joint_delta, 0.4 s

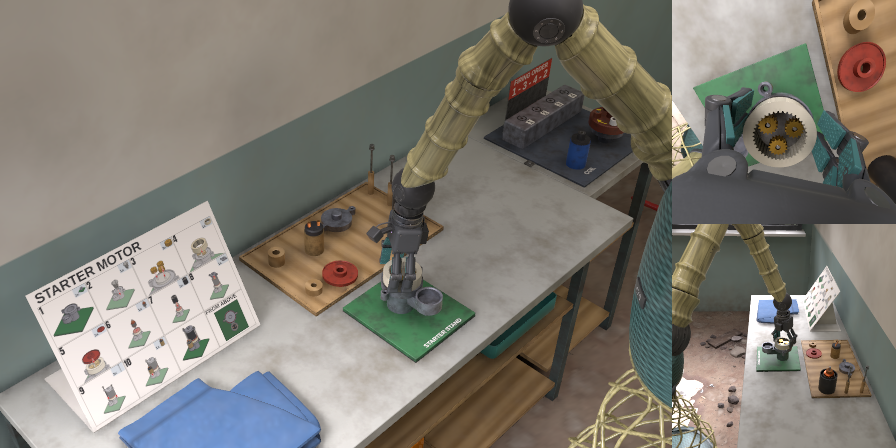R joints 140 -11 -8 123 52 -18 120, 638 -230 109, 12 2 -99, 19 -98 1, 83. Torso joints 612. Camera 689 1177 1358, 4 -78 -62, -100 -5 0

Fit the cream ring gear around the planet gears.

R498505504501503509496491
